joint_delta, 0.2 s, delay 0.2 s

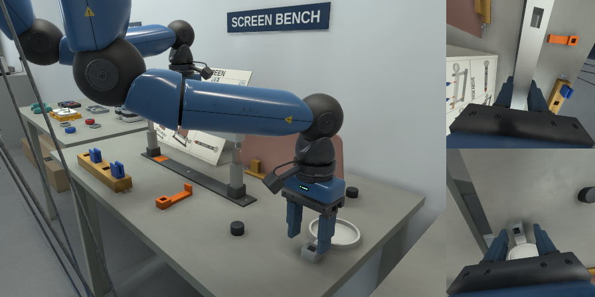R joints 56 -5 87 0 -82 -35, 255 -478 39, 0 0 -100, 36 93 0, 53. L joints -36 21 77 0 -98 106, 473 -71 169, 0 0 -100, -94 35 0, 31. Torso joints 845. Base. Camera -247 -577 387, 83 45 -33, 47 -88 -2

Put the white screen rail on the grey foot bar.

L500501469500530500469 B500500500
